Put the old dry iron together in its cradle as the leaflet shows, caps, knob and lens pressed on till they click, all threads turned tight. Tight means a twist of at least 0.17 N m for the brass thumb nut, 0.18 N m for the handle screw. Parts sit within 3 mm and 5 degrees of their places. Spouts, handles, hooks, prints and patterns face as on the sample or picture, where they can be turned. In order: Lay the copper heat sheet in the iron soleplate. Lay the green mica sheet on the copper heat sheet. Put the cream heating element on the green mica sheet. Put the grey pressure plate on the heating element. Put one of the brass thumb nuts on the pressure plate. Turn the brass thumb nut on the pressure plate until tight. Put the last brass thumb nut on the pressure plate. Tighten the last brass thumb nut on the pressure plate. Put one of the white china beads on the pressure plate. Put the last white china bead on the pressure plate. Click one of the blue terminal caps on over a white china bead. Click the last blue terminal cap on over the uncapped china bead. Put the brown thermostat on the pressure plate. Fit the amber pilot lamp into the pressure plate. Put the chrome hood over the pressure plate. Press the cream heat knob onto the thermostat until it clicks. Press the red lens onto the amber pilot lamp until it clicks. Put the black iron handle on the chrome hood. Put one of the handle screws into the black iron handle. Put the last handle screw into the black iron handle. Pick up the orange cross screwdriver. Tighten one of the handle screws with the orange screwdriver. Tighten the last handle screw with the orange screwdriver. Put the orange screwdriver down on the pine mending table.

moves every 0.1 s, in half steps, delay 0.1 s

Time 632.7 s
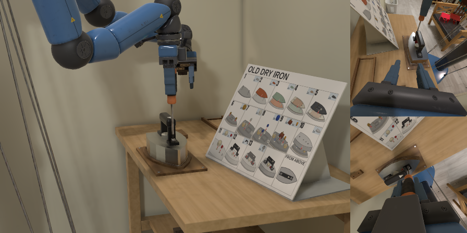C513 R496576647501600498473499404030e440538594 L504582708500562422400500500044e441522711

R498514499502606501500
R498514499502606501500
R498514499502606501500
R498514499500604503500
R500514500500604503500
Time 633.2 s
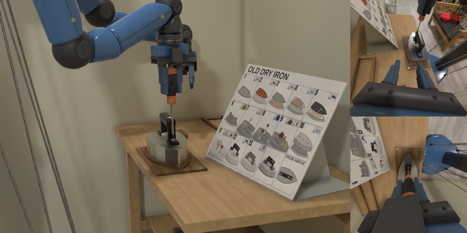C513 R496576646501600499408500461030e440538594 L504582708500563422400500500044e441522711

R498514499500604503500
R498514499502594501500
R498514499500576500500
R498514499500544500500
hold
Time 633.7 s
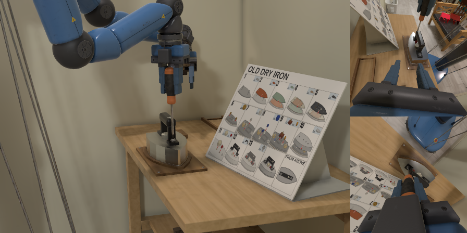C513 R496576646500600499412500547030e441538594 L504582708500562422400500500044e441522711

hold
R500514500500502503500
hold
hold
R498502499502494501500
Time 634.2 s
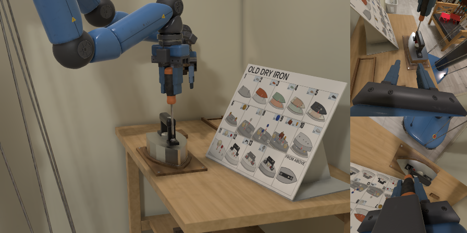C513 R496576646499600499415500553030e441538594 L504582708500562422400500500044e441522711

R498494499502484501500
R500492500499462502500
R499492502499440502500
R497496500500422500500
R498498499500410500500
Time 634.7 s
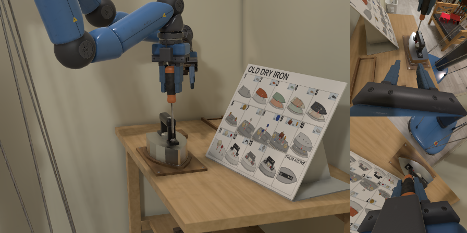C513 R496575646499600499404499527030e441538594 L505582708500562422400500500044e441522711

R498500499500404500500
R500500500500402500500
R501500498500402500500
R501498498500404500500
R500498500499404502500
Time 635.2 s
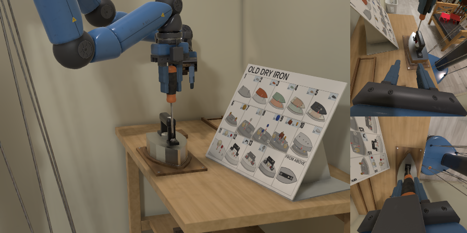C513 R496575646500600499420499441030e440538594 L505582708500562422400500500044e441522711

R500500500499402502500
R500500500500402500500
R500500500500404500500
R500498500500402500500
R500498500500402500500
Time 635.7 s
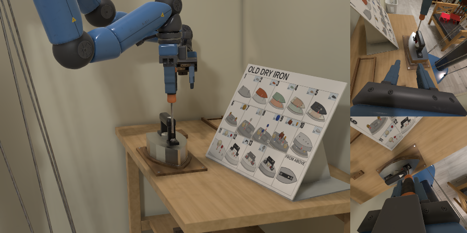C513 R496575646501600499509499400030e440538594 L505582708500562422400500500044e441522711

R500500500500402500500
R500500500500406500500
R498498499500416500500
R498500499500430500500
R500504500500460500500
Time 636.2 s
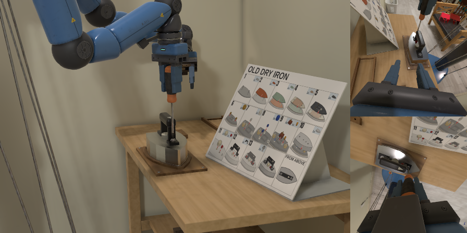C513 R496575646501600500581499442030e440538593 L505582708500562422400500500044e441522711

R500506500
R500510500500504500500
R498512499500514500500
R498512499500536500500
R498512499500560500500
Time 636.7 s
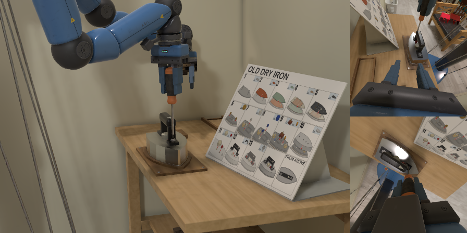C513 R496576646502600500583499444030e440538593 L504582708500562422400500500044e441522711

R500512500500580500500
R500512500499594502500
R501512498502598501500
R500512497502598501500
R498512499500600500500
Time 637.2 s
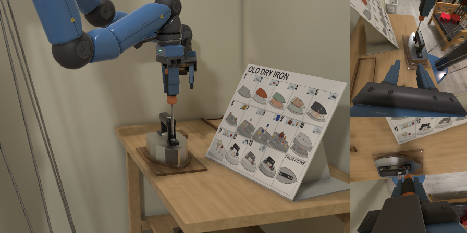C513 R496576646501600499518499402030e440538593 L504582708500562422400500500044e441522711

R498512499500600500500
R498512499500600500500
R498512499502600501500
R498512499502600501500
R498512499502600501500
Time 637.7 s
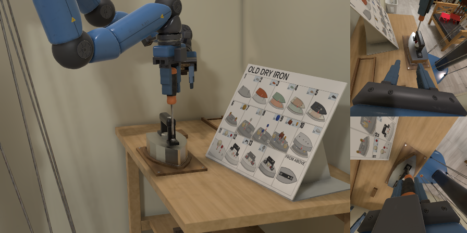C513 R496576646501600498438499422030e440538594 L504582708500562422400500500044e441522711

R498512499502600501500
R498512499502600501500
R500512500502600501500
R500512500500598503500
R500512500499586502500
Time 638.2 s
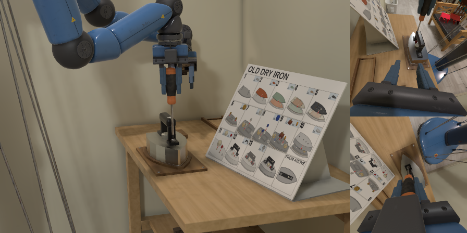C513 R496576646500600499400500504030e441538594 L504582708500562422400500500044e441522711

R497512500500570500500
R497512500500542500500
R498512499
hold
R498512499502502501500
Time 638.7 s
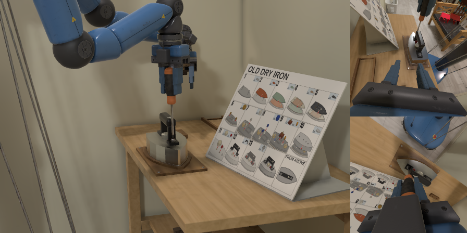C513 R496576646499600499415500552030e441538594 L504582708500562422400500500044e441522711

hold
R498510499
R498502499499494502500
R500494500499484502500
R500492500499460502500
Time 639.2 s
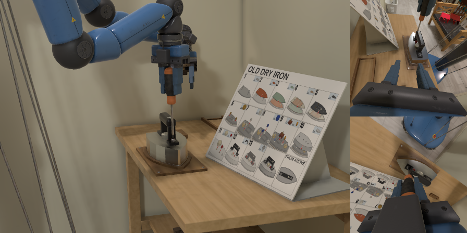C513 R496576646499600500413500549030e440538594 L505582708500562422400500500044e441522711

R498492499500436500500
R497496498500414500500
R498498499500398500500
R500500500500392500500
R500500500500392500500
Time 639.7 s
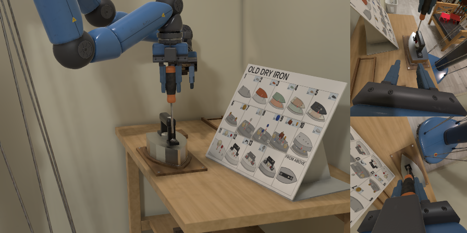C513 R496575646500600499401499487030e441538594 L504582708500562422400500500044e441522711

R500500500499394502500
R500500500499392502500
R500498500500392500500
R500498500500392500500
R500500500500392500500
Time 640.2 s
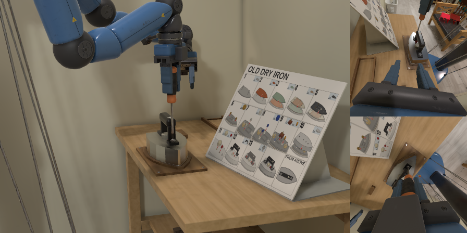C513 R496575646500600499460499408030e440538594 L505582708500562422400500500044e441522711

R500500500500392500500
R500498500500392500500
R500498500500392500500
R500500500500392500500
R500500500500392500500
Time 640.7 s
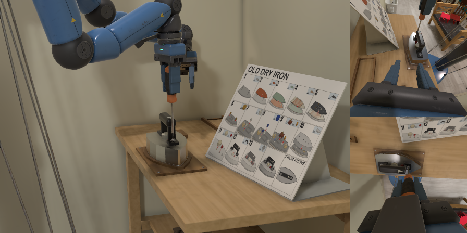C513 R496575646501600500567499425030e440538593 L505582708500562422400500500044e441522711

R500498500500392500500
R500498500500392500500
R499500502500394500500
R497500500500392500500
R498498499500392500500
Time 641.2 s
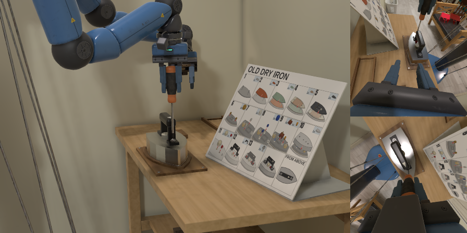C513 R496575646501600501600499508030e440538593 L505582708500562422400500500044e441522711

R500498500500394500500
R500500500500406500500
R498500499500424500500
R500502500501456498500
R500506500
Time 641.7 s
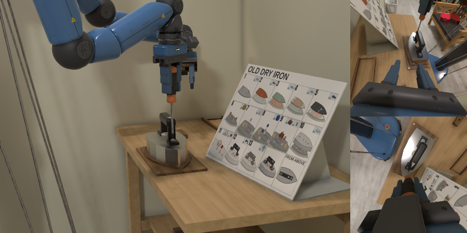C513 R496576646499600501554499584030e440538593 L505582708500562422400500500044e441522711

R498510499500504500500
R500512500500516500500
R500512500500540500500
R500512500500566500500
R500512500500588500500
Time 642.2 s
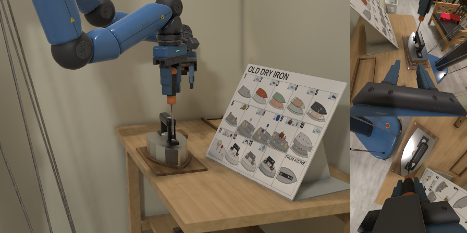C513 R496576646501600501566499575030e440538593 L504582708500562422400500500044e441522711

R500512500502602501500
R500512500502608501500
R500512500500610500500
R498512499500610500500
R500512497502610501500
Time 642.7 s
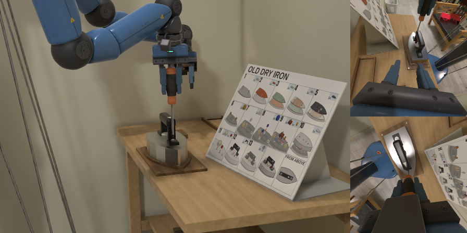C513 R496576647501600500600499498030e440538593 L504582708500563422400500500044e441522711

R500512497502610501500
R498512499500610500500
R498512499500610500500
R501512498502610501500
R501512498502610501500
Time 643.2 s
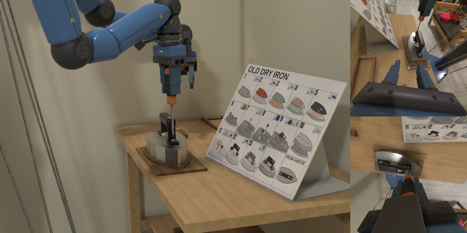C513 R496576646502600499549498413030e440538593 L504582708500562422400500500044e441522711

R498512499500610500500
R498512499500610500500
R500512497502610501500
R500512497502610501500
R498512499502610501500
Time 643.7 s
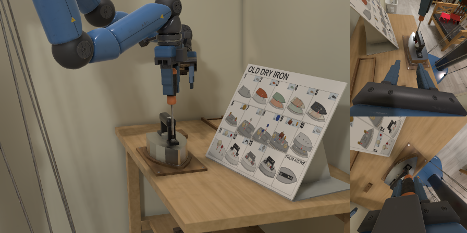C513 R496577646501600499451499413030e440538594 L504582708500562422400500500044e441522711

R498512499500610500500
R498512499502610501500
R500512500502610501500
R500512500500608503500
R500512500502596501500
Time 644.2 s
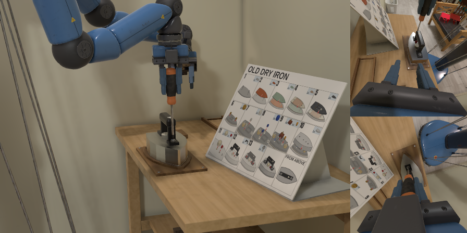C513 R496577646500600499400500508030e441538594 L504582708500562422400500500044e441522711

R498512499500578500500
R498512499500546500500
R498512499500518500500
hold
hold
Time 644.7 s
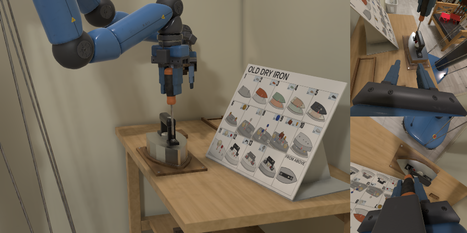C513 R496577646500600500415500552030e440538593 L504582708500562422400500500044e441522711

R500502500500494503500
R500494500500484503500
R498492499499460502500
R498494499500436500500
R497496500500414500500
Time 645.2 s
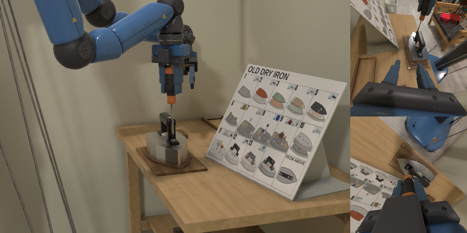C513 R496576646499600499405499532030e441538594 L505582708500562422400500500044e441522711

R498498499500398500500
R500500500500394500500
R501500498499392502500
R501500498499392502500
R500498500500392500500
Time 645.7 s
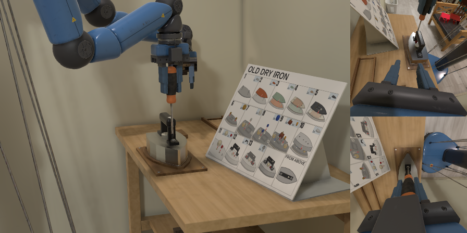C513 R496576646500600498414499448030e441538594 L504582708500562422400500500044e441522711

R500498500500392500500
R500500500500392500500
R500500500500394500500
R500498500500392500500
R500498500500392500500
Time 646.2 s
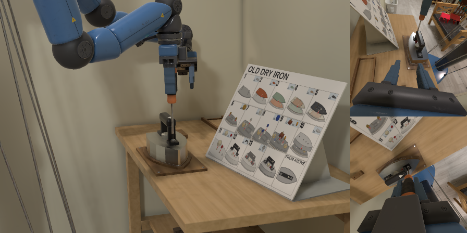C513 R496576646501600499500499400030e440538594 L504582708500562422400500500044e441522711

R500500500500392500500
R500500500498392499500
R500498500498392499500
R500498500500392500500
R498500499500392500500
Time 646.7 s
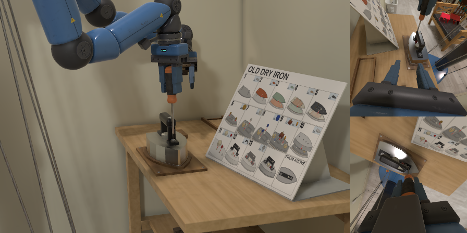C513 R496576646502600500591498458030e440539593 L505582708500562422400500500044e441522711

R497500500500392500500
R499500502500392500500
R500498500500392500500
R498498499498396499500
R498498499498406499500
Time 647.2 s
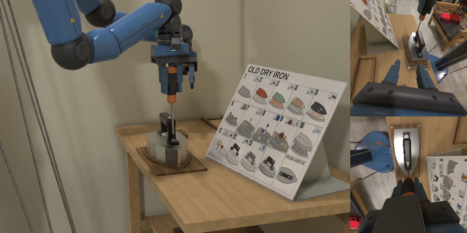C513 R496576646501600502588498548030e440539593 L505582708500562422400500500044e441522711

R499500502500422500500
R500504500500456500500
R500508500
R498510499500504500500
R500512500500514500500
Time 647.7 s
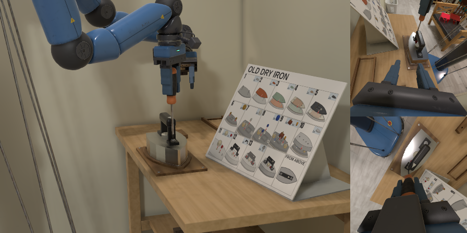C513 R496577646500600501549499587030e440539593 L505582708500562422400500500044e441522711

R500512500500540500500
R500512500502566501500
R500512500502588501500
R500512500502604501500
R500512500500610500500
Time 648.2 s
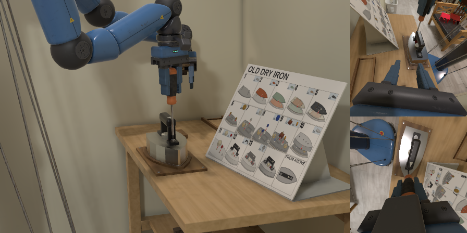C513 R496577646501600501588499548030e440539593 L504582708500562422400500500044e441522711

R500512500501610498500
R500512497501610498500
R501512498503610500500
R501512498502610501500
R501512498502610501500
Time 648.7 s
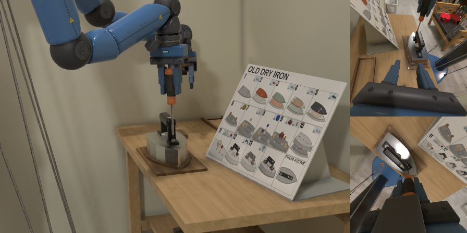C513 R496577646502600500591498458030e439539593 L504582708500562422400500500044e441522711

R501512498500610500500
R500512497500610500500
R500512497500610500500
R500512497500610500500
R500512497500610500500
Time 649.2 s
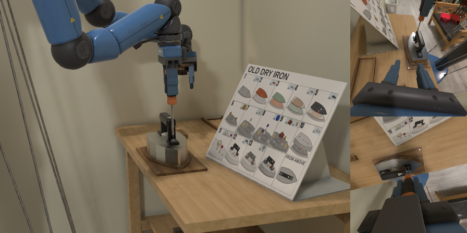C513 R496577646502600499511499401030e440538593 L504582708500562422400500500044e441522711

R500512497500612500500
R498512499502612501500
R498512499502610501500
R498512499502610501500
R498512499502610501500
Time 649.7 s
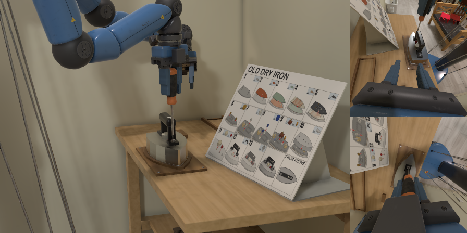C513 R496577646500600499414500449030e440538594 L504582708500562422400500500044e441522711

R498514499502610501500
R500514500500608503500
R500512500500596503500
R498512499500578500500
R498512499500546500500
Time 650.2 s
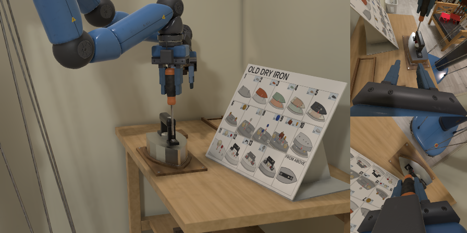C513 R496577646499600499406499534030e441538594 L504582708500562422400500500044e441522711

R498512499502518501500
hold
hold
R500502500499494502500
R500494500499484502500
